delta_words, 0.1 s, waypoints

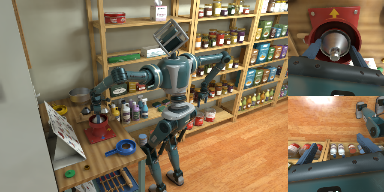R 560 995 1826, 0 100 -1, -72 0 -69, 110. L -322 840 1315, 1 100 -1, 24 -1 -97, 79. Base. Camera 1751, 0 45 89, 100 0 0

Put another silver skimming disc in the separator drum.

R right 0 tipaway 0 L left 1 down 2 away 2 tipaway 0 open 1 B501500500
